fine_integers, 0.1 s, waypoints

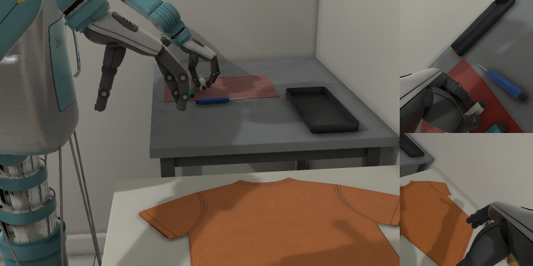R 331 -460 1073, 0 0 -100, 100 0 0, 96, tips 15 -12 123, 21 106 124, 4 106 125. L 480 305 860, 0 0 -100, -100 2 0, 13, tips 15 -31 125, 21 -59 125, 4 -60 125. Base. Camera 372 -1208 1330, 6 92 -38, 100 -7 -3
33130,-46003,107349,22212,22215,14,9600,1503,-1202,12308,2122,10563,12425,405,10632,12533,47951,30480,86040,-21917,22455,-38,1344,1544,-3095,12472,2133,-5916,12550,423,-5961,12518,0,0,0

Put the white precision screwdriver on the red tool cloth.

33178,-46024,107329,22213,22215,0,9600,1500,-1198,12309,2123,10560,12426,403,10630,12534,48019,30480,83707,-21935,22467,47,0,1644,-3795,12272,2133,-5516,12450,435,-5742,12425,20,76,6
